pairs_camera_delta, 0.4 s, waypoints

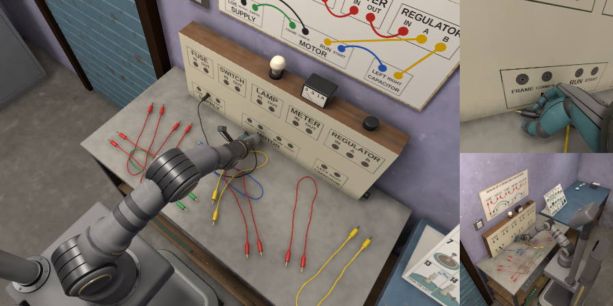R 62 -58 1110, -15 -19 97, 97 -21 11, 16, tips 14 19 104, 13 57 105, 6 37 62. Base. Camera 1739, 0 -51 -86

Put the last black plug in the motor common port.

position x=-1 y=+2 z=+3 rotation rx=-0.3 ry=-0.2 rz=+0.1 grip=-9 thumb thumb_x=-1 thumb_y=+7 thumb_z=+0 index index_x=+0 index_y=-6 index_z=+0 middle middle_x=+0 middle_y=+0 middle_z=-1 | base forward=+0 left=+0 turn_left=+0.0
